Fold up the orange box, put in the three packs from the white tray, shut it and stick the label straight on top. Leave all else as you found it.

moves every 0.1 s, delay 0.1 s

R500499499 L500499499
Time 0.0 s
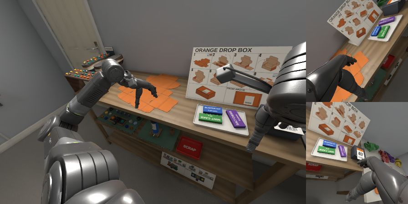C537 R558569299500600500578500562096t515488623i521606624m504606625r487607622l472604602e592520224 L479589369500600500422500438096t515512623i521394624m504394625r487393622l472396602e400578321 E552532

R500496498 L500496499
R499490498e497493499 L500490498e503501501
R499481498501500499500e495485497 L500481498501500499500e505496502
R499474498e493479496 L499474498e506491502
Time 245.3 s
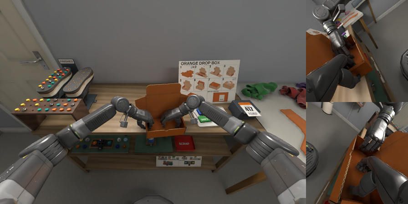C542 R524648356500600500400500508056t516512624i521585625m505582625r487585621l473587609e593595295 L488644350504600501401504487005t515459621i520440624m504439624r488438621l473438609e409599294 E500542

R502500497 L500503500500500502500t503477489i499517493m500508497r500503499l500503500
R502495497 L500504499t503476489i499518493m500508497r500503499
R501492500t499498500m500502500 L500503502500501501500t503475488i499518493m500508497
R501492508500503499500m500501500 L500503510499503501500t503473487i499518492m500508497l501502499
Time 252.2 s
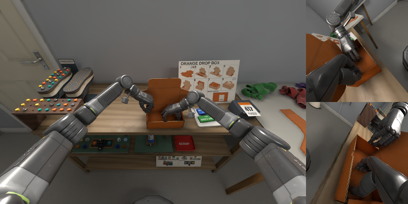C542 R526648368499600501402499520058t514511624i521583625m504585625r487585621l473587609e589593300 L490631372503600501400503500000t515459624i521450625m504449624r488448621l472447609e425588308 E500542

Ri500502500 Lt505467482i497519490m501508496
Rt500499501m499506502 Lt504472486i496516492m501506497
Ri500502500m499505502 Lt504478490i498513494m501505498
Rt501498500 Lt503484493i499511496m500503499
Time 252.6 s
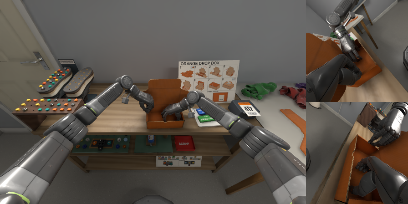C542 R526648368500600501402500521058t514511624i521584625m504585625r487585621l473587609e589593300 L490632372503600502400503500000t514457624i521451625m504450624r488453621l472451609e426588309 E500542

L497508501499499501500t503487495i500509497m500502500r500499500l500499500
Rt501498500 L495493502499498500500t503497498i502501499m500494501r499491501l499493501
Rm500506501 L489481504500496497500t502514501i501484501m500487501r499479502l498480501
Rt501498500 L480480509502491492500t502523501i501476500m500476502r500478501l500479500
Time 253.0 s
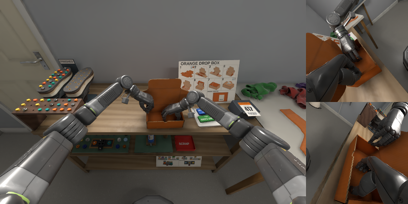C542 R526648368500600501402499520059t514510624i521585625m504584625r487585621l473587609e589593300 L489631372503600501400503499000t513457623i520451625m504448625r488450622l472449609e425588308 E500542

Ri500499500 L473489512503487488500i500480500m500483500r501487499l501482499e469507487
L469498514504484486500i500487499m500490500r501491498l501490499e469512483
Rm499507502 L468499515504484486500l500494499
L468500515504484486500r500496500l500496500
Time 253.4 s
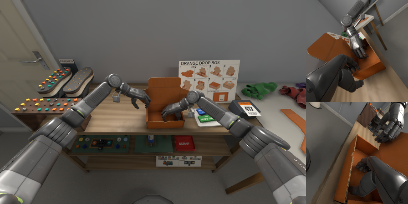C542 R526648368500600501402500520060t515510624i521585625m504584625r487585621l473587609e589593300 L481626375516598507403517484037t515479624i521428626m504427625r488429622l472425609e415590304 E500542

Ri500498500 L469500515504484486500
L469500514504484486500
Ri500498500 L472500515504484486500
L476501518503484487500l499501500
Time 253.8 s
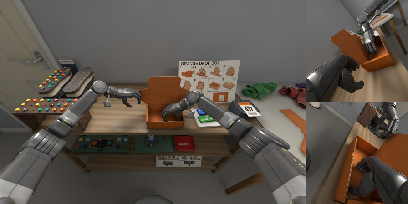C542 R526649368500600501402500520060t515510624i521585625m504584625r487585621l473587609e589593300 L469625381532593517413536465040t515481624i521426625m504426626r488425622l473421609e407596296 E500542

Ri500498500 L487501520503487489500
L509500520502492493500l500501500
Rm499508502 L527500516l500501500
Rt501498501i500498500 L533499507
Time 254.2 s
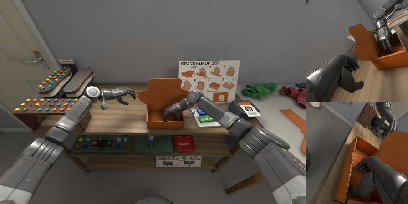C542 R527649368500600501402500521060t515509624i521585625m504584625r487585621l473587609e589593300 L464626389542587527427550453040t515481624i521426625m504426626r488425622l472422609e407600293 E500542

L525500498
L514500495
Ri500501500
Rm500508502
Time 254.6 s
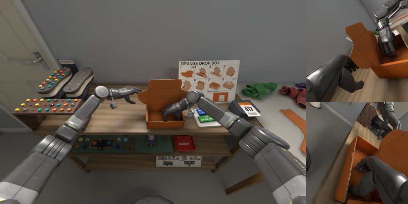C542 R526648368500600501402500520058t515510625i521583625m504584625r487585621l473587609e589593300 L474625390542586528428550453040t515481624i521426625m504426626r488425622l472423609e411601295 E500542

hold
Rt500497499
L500500493
L499500484i499500500e484503489
Rt500497500m499509502 L500501475
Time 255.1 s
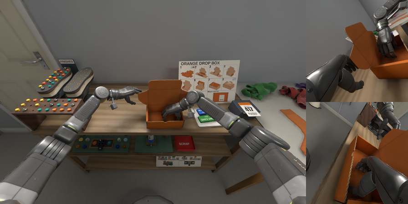C542 R526648368500600501402499520059t515510624i521584625m504584625r487585621l473587609e589593299 L474625388542586528428550453040t515481624i521425625m504426626r488425622l472423609e411601294 E500542

L502502470
L510503470i500501500
L519502474
L528499483500499500500
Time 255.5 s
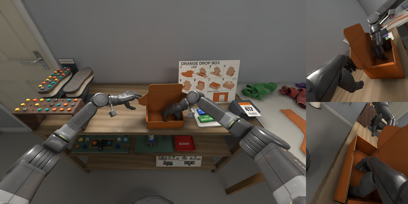C542 R526648368500600501402499520060t515509624i521584625m504584625r487585621l473587609e589593299 L476626378542586528428550452040t515481624i520426625m504426626r488425622l472423609e403604287 E500542

L533496493500495500500i502499501
L533495501500490500500
L530495507500486500500
L525497509500486500500i501497500
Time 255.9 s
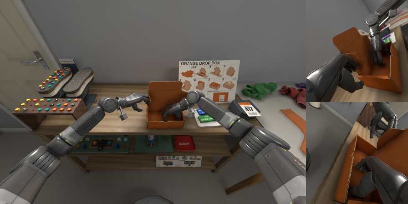C542 R527648368500600501402500520060t515508624i521584625m504584625r487585621l473587609e589593299 L486625375539587532433550446038t515481624i521427626m503428625r488425622l472423609e405605287 E500542

Rm499510502 L521498509500487500500
L509499504500494500500i500500499m501495501
Rt499500501i500500501m500507502 L497500496500504500500i499501500
Rt498501501m501506502 L484501492500513501500m501494501
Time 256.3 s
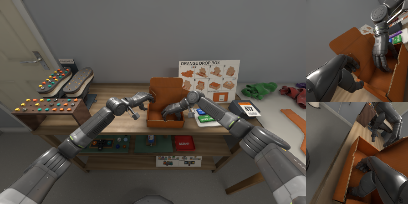C542 R526648368499600501402499521064t516507624i521584625m502587625r487585621l473587609e589593299 L492625377535586536440550437039t515481624i522426625m504428625r488425622l472423609e411609287 E500542

Rm501505502 L477502493500517500500
Rt498501500m502504502 L473501497500515500500
Ri500500499 L471500500500511499500m500501500
Rt498502499m502503501 L474499502500506500500e489494496
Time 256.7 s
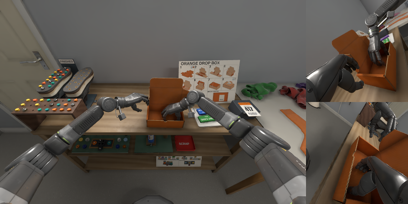C542 R527648368500600501402499521063t516507625i521584626m503587626r487585621l473587609e589593299 L483625375541586529429550450041t515481624i521426626m505423626r488425622l472423609e402603287 E500542

L479500502m499502500e491495497
Rt497503499m502502501 L486500502
Rm503501502
Rt497504500
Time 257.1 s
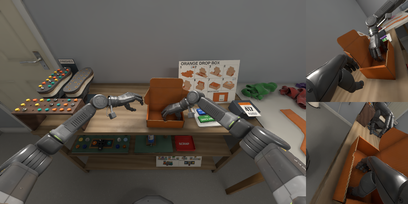C542 R527648368500600501402499521063t515508624i521584625m503588625r487585621l473587609e589593299 L476625375542586528428550453040t515481624i521426626m504425626r488425622l472423609e399601286 E500542

Rm502500501
hold
R502508496m501499501 L498499498499499500500t500503500i500497500m500498500r500497500l500497500
R502494497m501498502 L491497493497496503500
R502478499 L483495486495492506500
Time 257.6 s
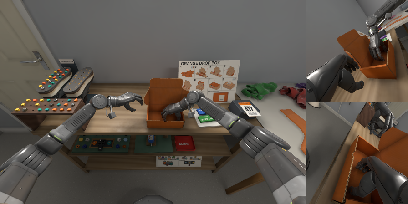C542 R527648368500600501402500521062t514509624i521584625m504587625r487585621l473587609e589593299 L475625375542587527428550452041t515481624i521425626m504425626r488424622l472422609e398601286 E500542

R502460503t501500500m501498501 L477492480494488508500
R502450503m499499499 L474492473493487508500
R507450501500502500500t501499500 L474493467492486507500
R516457497500504500500t501499500 L477496461491486506500
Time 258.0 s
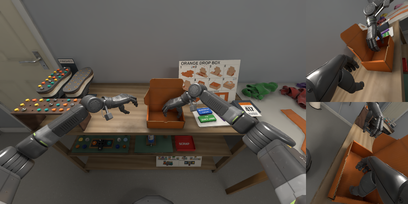C542 R527636368501600500402501520059t514510624i521584625m505585627r487585621l473587609e591588300 L467624367530592526431539439045t515483624i521423626m504423626r488422622l472420609e388595280 E500542

R531474491500509500500e530488487 L481498456491485504500
R542488485500512501500 L483499453492486503500
R547497481500514501500 L485499453492486502500
R546497481500513501500 L486498454492487502500
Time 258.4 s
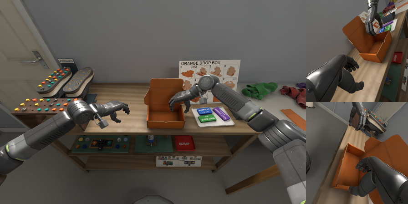C542 R538624366501600500405501531060t515510624i521584625m504585626r487585621l473587609e602583296 L458623351520596520442528423045t515483624i521423626m504423626r488422622l472420609e379591269 E500542

R543498482500512501500 L486499457493488502500
R535498486500510501500 L488499465494490502500
R520499492 L493500479496494501500
R507499497
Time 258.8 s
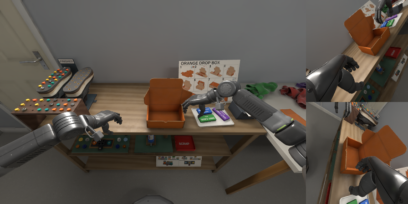C542 R554624359500600500411499546060t515510624i521584625m504585626r487585621l473587609e615582284 L452623335514598514455519413045t515483624i521423626m504423626r488422622l472420609e372587259 E500542

hold
hold
hold
L500499499
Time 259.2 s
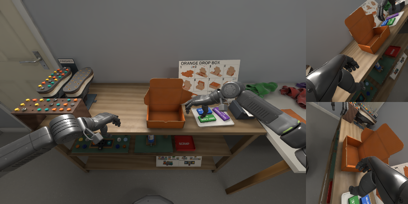C542 R556624359499600500412500547060t515510624i521584625m504585626r487585621l473587609e616582282 L452623333514598513457517411045t515483624i521423626m504423626r488422622l472420609e371587258 E500542

R500499499500501500500
L499499498
hold
hold
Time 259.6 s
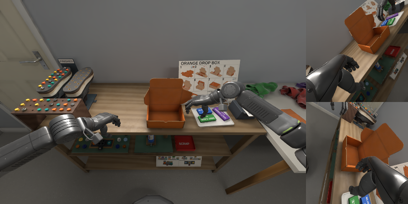C542 R556624359499600500412500548060t515510624i521584625m504585626r487585621l473587609e616582283 L451623332514598512457517411045t515483624i521423626m504423626r488422622l472420609e371586258 E500542

hold
B501498500
B506490500
B514478500
B523464500
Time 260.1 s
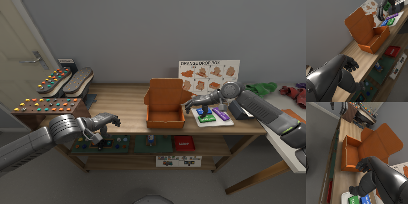C542 R556623359500600500412500548060t515510624i521584625m504585626r487585621l473587609e617582283 L452623333514598513457518411045t515483624i521423626m504423626r488422622l472420609e372586258 E500542

B529455500
B531451500
B529453500
B525460500
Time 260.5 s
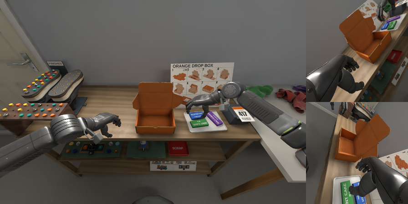C542 R556624359499600500412499548060t515510624i521584625m504585626r487585621l473587609e616582282 L452622332514598512457517411045t515483624i521423626m504423626r488422622l472420609e371587258 E500542

B518472500
B508487500
L495499497
hold
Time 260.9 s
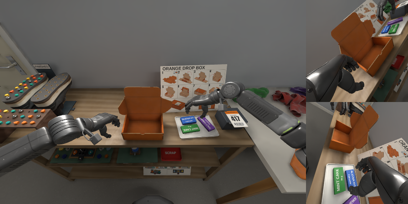C543 R555624358499600499412499548060t515510624i521584625m504585626r487585621l473587609e614581281 L450623331513598512457517411045t515483624i521423626m504423626r488422622l472420609e368586255 E500542

hold
hold
hold
hold
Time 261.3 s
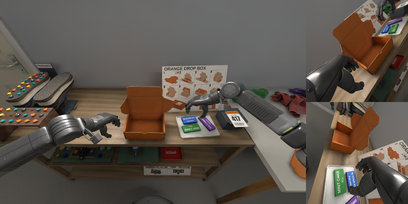C542 R556623359500600500412500548060t515510624i521584625m504585626r487585621l473587609e617582283 L452623332514598513457518411045t515483624i521423626m504423626r488422622l472420609e372586258 E500542

hold
hold
R505501499500495500500t500502500i500498500m500498499r500498500l500497500
R511504500501489500500t500504500m500499499r500497500
